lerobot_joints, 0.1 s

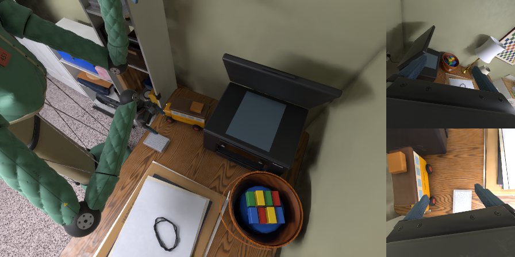R joints 28 47 -56 126 -161 98 92, 617 -232 238, 43 -22 -87, -52 -85 -4, 110. L joints 46 -11 -14 123 -143 98 11, 715 -96 781, 54 -78 -32, -74 -62 25, 110. Torso joints 945. Camera 668 -797 1121, 11 47 -88, 96 -29 -4
{"right_j1.pos": 28.2, "right_j2.pos": 46.9, "right_j3.pos": -56.1, "right_j4.pos": 126.4, "right_j5.pos": -160.5, "right_j6.pos": 97.6, "right_j7.pos": 92.0, "right_grip.pos": 100, "left_j1.pos": 45.5, "left_j2.pos": -10.6, "left_j3.pos": -14.4, "left_j4.pos": 122.9, "left_j5.pos": -143.3, "left_j6.pos": 97.8, "left_j7.pos": 10.9, "left_grip.pos": 100, "t1.pos": 945.2}

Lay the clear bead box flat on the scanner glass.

{"right_j1.pos": 27.7, "right_j2.pos": 46.4, "right_j3.pos": -61.4, "right_j4.pos": 125.6, "right_j5.pos": -161.4, "right_j6.pos": 97.7, "right_j7.pos": 99.3, "right_grip.pos": 100, "left_j1.pos": 45.5, "left_j2.pos": -10.6, "left_j3.pos": -14.4, "left_j4.pos": 122.9, "left_j5.pos": -143.3, "left_j6.pos": 97.8, "left_j7.pos": 10.9, "left_grip.pos": 100, "t1.pos": 945.5}
